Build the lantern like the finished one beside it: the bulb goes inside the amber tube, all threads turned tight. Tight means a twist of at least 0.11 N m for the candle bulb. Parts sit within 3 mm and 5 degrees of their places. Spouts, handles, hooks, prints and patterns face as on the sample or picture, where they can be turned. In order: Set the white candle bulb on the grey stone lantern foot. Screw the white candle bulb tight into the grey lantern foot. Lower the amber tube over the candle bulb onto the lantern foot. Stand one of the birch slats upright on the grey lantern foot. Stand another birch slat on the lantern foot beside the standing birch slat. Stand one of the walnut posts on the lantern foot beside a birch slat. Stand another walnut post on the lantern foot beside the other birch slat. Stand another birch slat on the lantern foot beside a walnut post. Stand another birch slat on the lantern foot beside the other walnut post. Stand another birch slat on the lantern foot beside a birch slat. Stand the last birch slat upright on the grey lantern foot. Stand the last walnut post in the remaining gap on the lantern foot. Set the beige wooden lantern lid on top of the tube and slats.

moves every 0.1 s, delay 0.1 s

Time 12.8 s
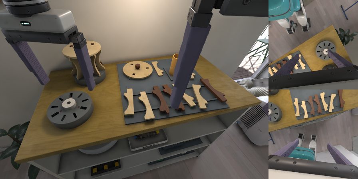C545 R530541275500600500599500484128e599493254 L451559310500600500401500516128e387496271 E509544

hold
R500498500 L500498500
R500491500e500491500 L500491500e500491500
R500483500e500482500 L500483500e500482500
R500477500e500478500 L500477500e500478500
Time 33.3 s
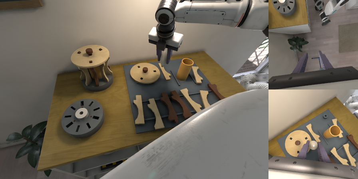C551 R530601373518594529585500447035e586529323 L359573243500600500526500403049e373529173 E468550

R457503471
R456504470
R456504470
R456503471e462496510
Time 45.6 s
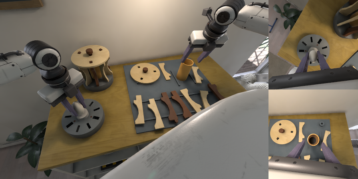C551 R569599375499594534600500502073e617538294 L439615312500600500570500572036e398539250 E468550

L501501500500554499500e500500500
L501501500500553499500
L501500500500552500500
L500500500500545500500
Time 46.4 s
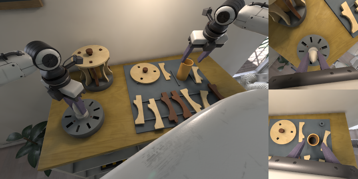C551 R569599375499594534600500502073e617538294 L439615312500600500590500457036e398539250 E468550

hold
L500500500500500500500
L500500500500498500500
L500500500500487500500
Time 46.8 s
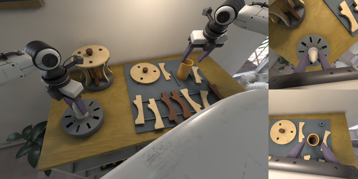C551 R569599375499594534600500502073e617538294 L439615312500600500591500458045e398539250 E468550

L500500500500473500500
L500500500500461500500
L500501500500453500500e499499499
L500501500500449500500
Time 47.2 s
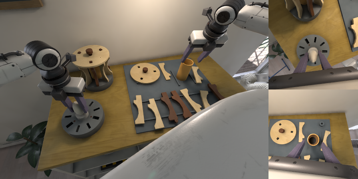C551 R569599375499594534600500502073e617538294 L439615312501600500599500512045e398539249 E468550

L500500500500448500500
L500499500500448500500e500500500
L499500500499448500500
L500500500499448500500e501498501
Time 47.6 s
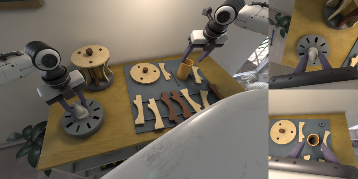C551 R569599375499594534600500502073e617538294 L439616312501600500561500579045e398540249 E468550

L500500500500449501500
L500499500500449501500
L500500500500448500500e500499500
L500501500500448500500
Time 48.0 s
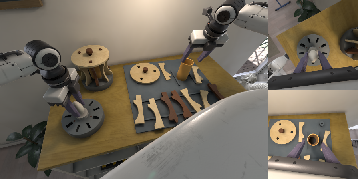C551 R569599375499594534600500502073e617538294 L439615312500600500487500599045e398539250 E468550

L500500500500448500500
L501500500500448500500e500498500
L500500500500448500500
L500500500500449500500
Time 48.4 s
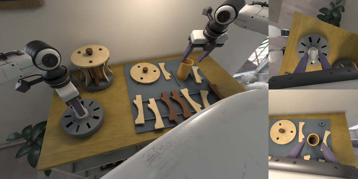C551 R569598375499594534600500502073e617538294 L439615312500600500420500560045e398538250 E468550

L500500500500449499500
L500500500500448499500e499499499
L500500499499448500500
L500500500499448500500
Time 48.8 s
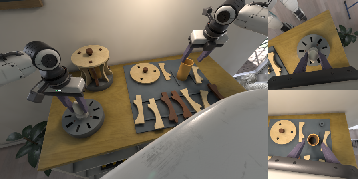C551 R569599375499594534600500502073e617538294 L439615312500600500401500485045e398539250 E468550

L500500500500448500500e499500499
L500500500500449500500
L500500500500450500500
L500500500500457500500e499498499
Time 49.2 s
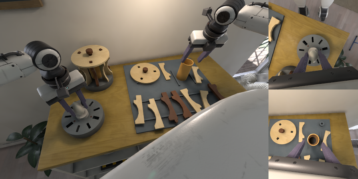C551 R569599375499594534600500502073e617538294 L439615312500600500440500420045e398540249 E468550

L500500500500467500500
L500500500500482500500
L500500500500494500500
L500500500
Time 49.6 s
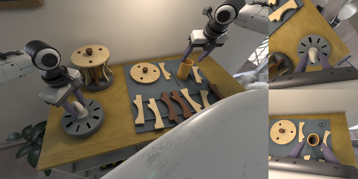C551 R569598375499594534600500502073e617538294 L439615312500600500468500405045e398539249 E468550

L500500500500500500497
hold
hold
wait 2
L500500500500500500497
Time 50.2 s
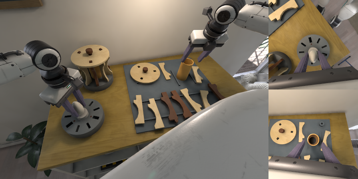C551 R569598375499594534600500502073e617538294 L439615312500600500468500405042e398539249 E468550

hold
L500500500500500500497
hold
L500500500500500500497
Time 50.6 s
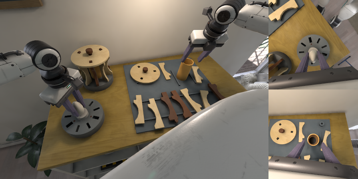C551 R569598375499594534600500502073e617538294 L439615312500600500468500405036e398539249 E468550

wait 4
L500500500500514500500
L500500500500528500500
L500500500500539500500
L500500500500548500500e500498500
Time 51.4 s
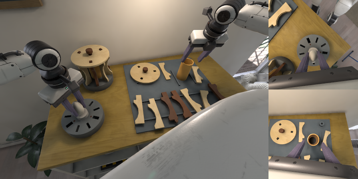C551 R569598375499594534600500502073e617538294 L439615312500600500443500418036e398539249 E468550

L500500500500551500500
L500500500500552500500
L500500500500552500500
L500500500500552500500e500498500
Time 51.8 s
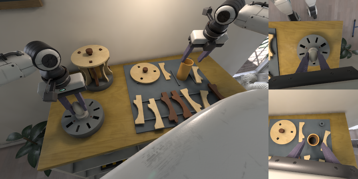C551 R569599375499594534600500502073e617538294 L439615312500600500402500482036e398540249 E468550

L500500500500552500500
L500500500500551500500
L501500500500551500500e501499501
L501500500500552500500
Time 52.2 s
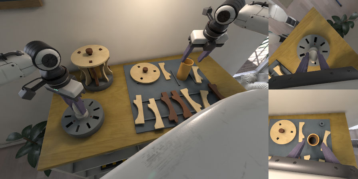C551 R569598375499594534600500502073e617538294 L439615312500600500418500557036e398539250 E468550

L501500500500552500500
L501500500500552499500
L501500500500552499500e499498499
L501500500500552500500
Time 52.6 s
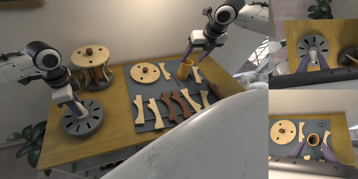C551 R569599375499594534600500502073e617538294 L439615312500600500483500599036e398539249 E468550

L500500500500552500500
L501500500500552500500
L501500500500551500500e501498501
L501500500500551500500
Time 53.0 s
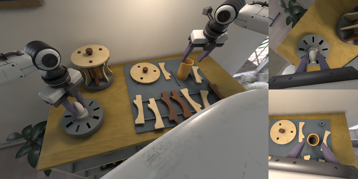C551 R569598375499594534600500502073e617538294 L439615312500600500558500581036e398539250 E468550

L501500500500552499500
L501500500500552499500e499499499
L501500500500552500500
L500500500500550500500
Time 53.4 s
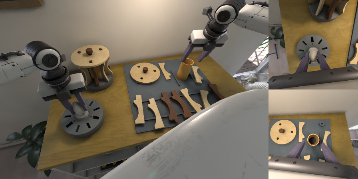C551 R569598375499594534600500502073e617538294 L439615312500600500599500516036e398539250 E468550

L500500500500543499500
L500500500500533499509
L500500500500518500500e500496500
L500500500500506500500
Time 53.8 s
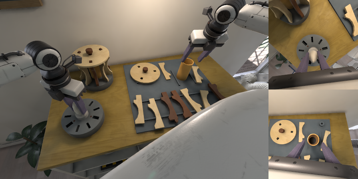C551 R569598375499594534600500502073e617538294 L439615312500600500591500459036e398539250 E468550

hold
hold
L500500500
L500500500500498500500
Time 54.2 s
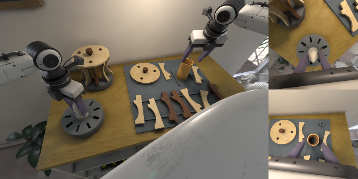C551 R569599375499594534600500502073e617538294 L439616312500600500590500457045e398539250 E468550

L500500500500487500500
L500500500500473500500
L500500500500461500500
L500500500500453500500
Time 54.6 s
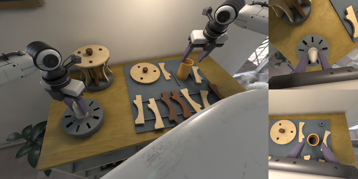C551 R569599375499594534600500502073e617538294 L439616312500600500599500484045e398539250 E468550

L500500500500449500500e499498499
L500500500500448500500
L500500500500448500500
L500500500500448500500
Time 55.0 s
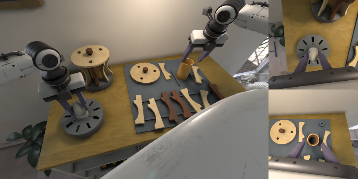C551 R569599375499594534600500502073e617538294 L439615312500600500582500558045e398539249 E468550

L500500500500448500500e499498499
L500500500500449500500
L500500500499449500500
L500500500499448500500
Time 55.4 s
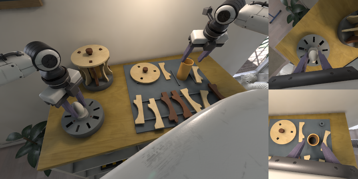C551 R569598375499594534600500502073e617538294 L439615312500600500517500599045e398539249 E468550

L500500500500448500500e500498500
Re500500499 L500500500500449500500
L500500500500449500500
L500500500499448500500e501499501
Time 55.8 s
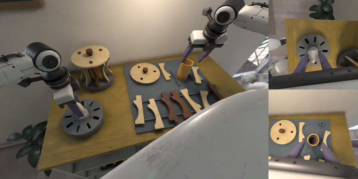C551 R569599375499594534600500502073e617538294 L439616312500600500442500581045e398540249 E468550

R500499500 L500499500499448500500
L500500500500448500500
L500501500500448500500e499500499
L499500500500448500500
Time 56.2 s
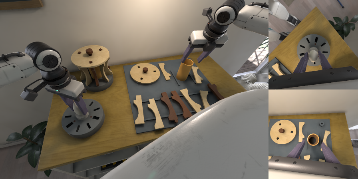C551 R569599375499594534600500502073e617538293 L439616312500600500401500515045e398540249 E468550

L500500500500449500500
L501500500499449500500e502499502
L500500500499448500500
L500499500500448500500
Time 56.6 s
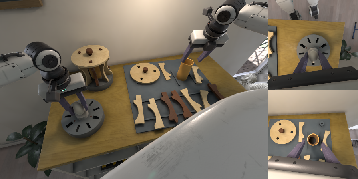C551 R569598375499594534600500502073e617538293 L439615312500600500419500441045e398539250 E468550

L500500500500448500500
L500500500500448500500e500499500
L500500500500449500500
L500500500500450500500
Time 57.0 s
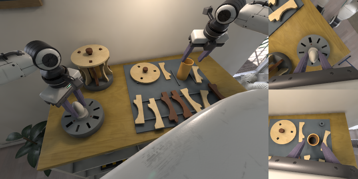C551 R569598375499594534600500502073e617538293 L439615312500600500486500401045e398539250 E468550

L500501499500457500500e499499499
L499500500500467500500
L500500500500482500500
L500500500500494500500
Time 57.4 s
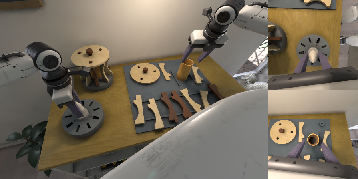C551 R569599375499594534600500502073e617538293 L439616312500600500543500410045e398540250 E468550

hold
L500500500500500500497
hold
hold
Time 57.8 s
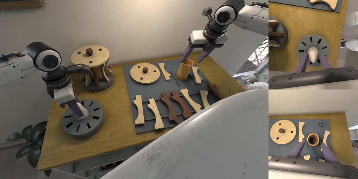C551 R569599375499594534600500502073e617538293 L439616312500600500545500411043e398540249 E468550

hold
L500500500500501500497
hold
L500500500500500500497
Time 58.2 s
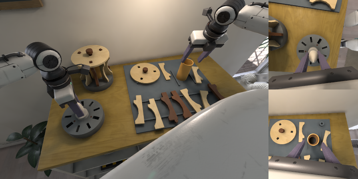C551 R569599375499594534600500502073e617538293 L439616312500600500544500410039e398540250 E468550

hold
L500500500500500500497
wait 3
L500500500500513500500
L500500500500528500500
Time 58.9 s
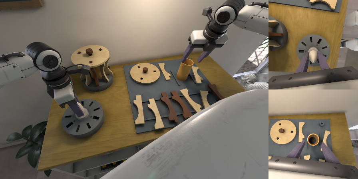C551 R569599375499594534600500502073e617538293 L439616312500600500542500409035e398540250 E468550

L500501500500539500500
L500501500500547500500e500498500
L500501500500551500500
L500502500500552500500
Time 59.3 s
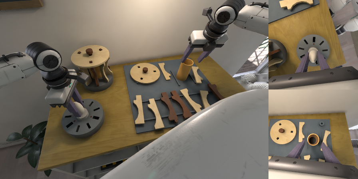C551 R569599375499594534600500502073e617538293 L439616312500600500480500402035e398539250 E468550

L500502500500552500500e500499500
L500502500500552500500
L500503500500552499500
L500503500500552499500
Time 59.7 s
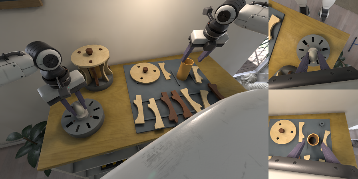C551 R569598375499594534600500502073e617538293 L439615312500600500416500446035e398539250 E468550

L500503500500552500500e501499501
L500503500500551500500
L500503500500551499500
L500503500500552500500
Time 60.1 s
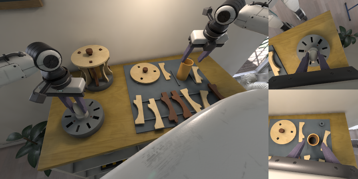C551 R569599375499594534600500502073e617538294 L439616312500600500402500521035e398540250 E468550

L501503500500552500500e501499501
L500503500500552500500
L500503500500552499500
L500503500500552499500
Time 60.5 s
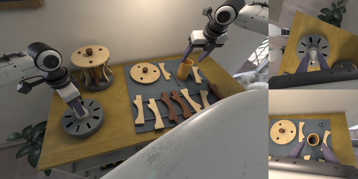C551 R569599375499594534600500502073e617538294 L439616312500600500447500585035e398540250 E468550

L500503500500552500508e501499501
L501502500500553500500
L501502500501554500500
L500502500501554500500
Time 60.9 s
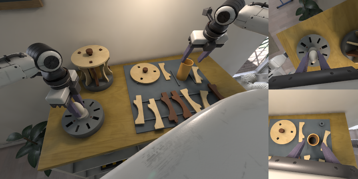C551 R569599375499594534600500502073e617538293 L439617312500600499521500598037e398540250 E468550

L500501500500553500500e500498500
L500501500500552500500
L500501500500545500500
L500501500500534500500
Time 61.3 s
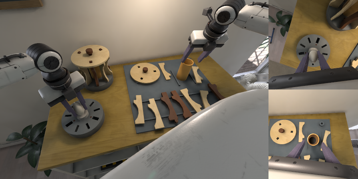C551 R569599375499594534600500502073e617538293 L439617312500600500583500555037e398540250 E468550

L500500500500520500500
hold
hold
L500500501500501500508
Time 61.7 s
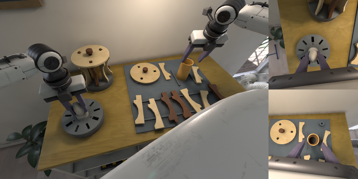C551 R569599375499594534600500502073e617538293 L439617312500600500594500534036e398540250 E468550

hold
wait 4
R500503501 L500500500500500500515
R499507503
R499512505
